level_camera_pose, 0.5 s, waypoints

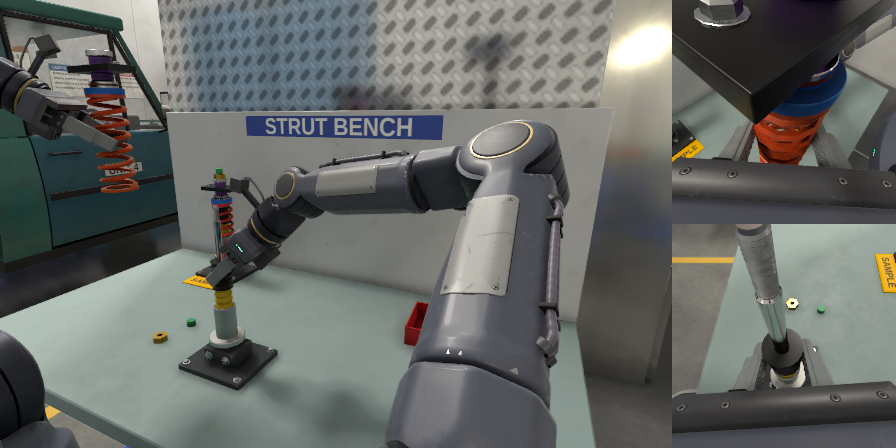R -206 274 658, -69 69 23, 31 0 95, 36. L -371 43 678, 83 53 17, 20 0 -98, 57. Base. Camera 455, 0 27 96, 100 1 0
R449569415431569523531500595036 L407511420583553517520500402057 B500500500

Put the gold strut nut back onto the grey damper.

R449568414432569523532500595052 L407510419583553517520500402047
